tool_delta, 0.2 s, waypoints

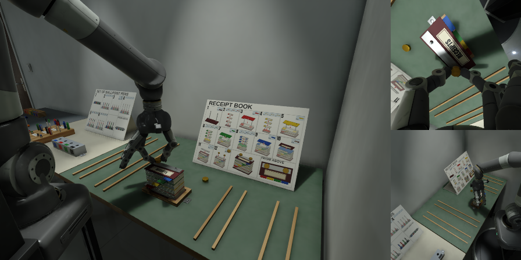R -145 324 608, -2 100 0, -96 -2 -28, 18, tips 0 -22 176, 30 114 165, 0 19 177, -30 114 166. Base. Camera 449, -1 35 94, 100 3 0

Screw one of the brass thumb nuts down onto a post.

R500500499500500494485t500510496i500492505m500487495r500492505 B500500500
